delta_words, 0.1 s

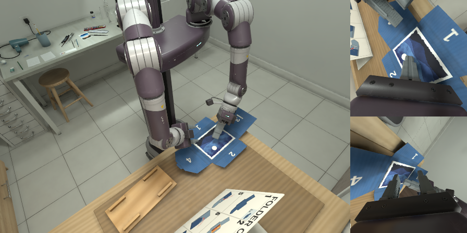R 26 688 519, 51 66 55, -12 -58 81, 48. L 127 725 533, -40 77 -50, 5 56 83, 0. Base. Camera 1558, -6 74 67, 100 7 0

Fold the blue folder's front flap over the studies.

R left 2 down 4 away 12 tipnear 7 ccw 6 tipright 3 L right 0 tipaway 0 B500500500
